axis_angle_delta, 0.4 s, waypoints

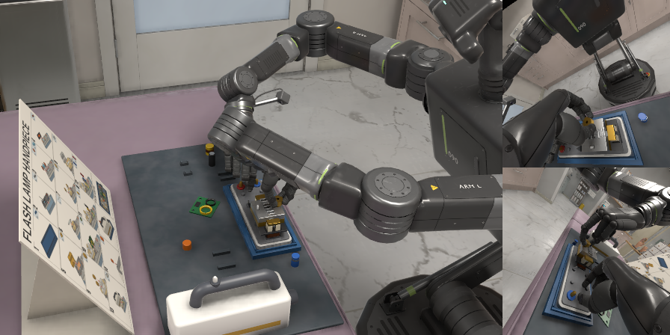R 524 -206 54, 7 26 -96, 21 94 27, 3, tips 15 34 124, 16 60 125, 7 43 74, -10 40 66, -21 39 59. L 505 -85 100, 0 -1 -100, 96 28 0, 10, tips 18 -35 124, 24 -59 125, 6 -62 126, -10 -43 56, -22 -41 51. Camera 922 867 950, -28 -75 -60, -94 33 3

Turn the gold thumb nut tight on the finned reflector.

right position: -0.1 -0.1 -1.1; rotation: 0.10 0.91 0.40 0.3; gripper: 1.8; thumb: 0.0 -1.5 0.3; index: 0.0 0.0 0.0; middle: 0.0 0.0 0.0; ring: 0.0 0.1 -0.1; little: 0.0 0.0 0.0
left position: 0.0 -0.1 0.0; rotation: 0.81 0.54 -0.23 0.1; gripper: 0.0; thumb: -0.7 -2.5 -1.1; index: -0.2 1.0 -0.4; middle: -0.1 1.5 -0.7; ring: 0.0 0.1 0.0; little: 0.0 0.0 0.0
